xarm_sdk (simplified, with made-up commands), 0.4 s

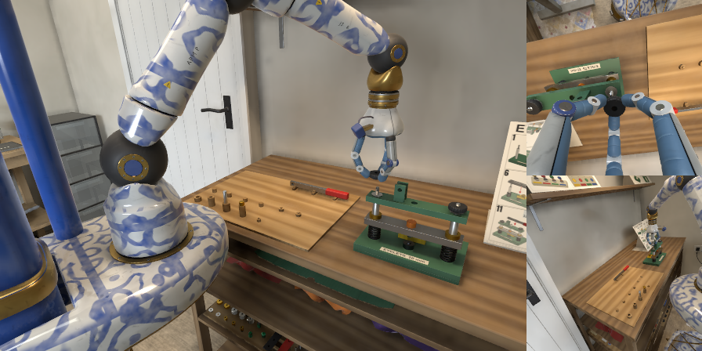R 509 -216 190, 0 0 -100, 47 88 0, 25, tips 0 -21 146, 18 10 146, -17 10 146. Base. Camera -104 -559 464, 59 72 -38, 76 -65 -6
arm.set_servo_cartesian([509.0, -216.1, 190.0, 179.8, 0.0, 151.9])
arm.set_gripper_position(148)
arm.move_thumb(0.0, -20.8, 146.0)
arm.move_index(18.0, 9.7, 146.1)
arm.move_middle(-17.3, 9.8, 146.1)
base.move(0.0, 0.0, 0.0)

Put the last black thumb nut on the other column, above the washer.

arm.set_servo_cartesian([508.1, -222.2, 186.9, 180.0, 0.0, 156.3])
arm.set_gripper_position(59)
arm.move_thumb(0.0, -7.1, 140.1)
arm.move_index(0.3, 0.0, 136.7)
arm.move_middle(0.7, -0.5, 135.9)
